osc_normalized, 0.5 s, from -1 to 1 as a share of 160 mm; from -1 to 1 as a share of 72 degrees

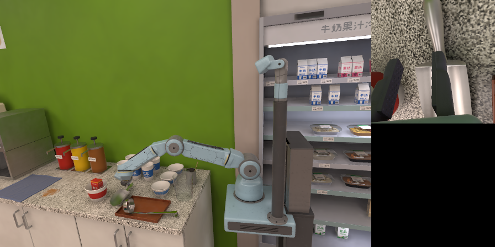R 799 -15 73, 31 -55 -77, -91 5 -41, 34. Base. Camera 100 1150 777, 23 -94 -25, -97 -22 -8

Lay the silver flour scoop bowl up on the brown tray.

[0.022, 0.002, -0.179, 0.007, -0.002, -0.019, 0.05, 0.000, 0.000, 0.000]
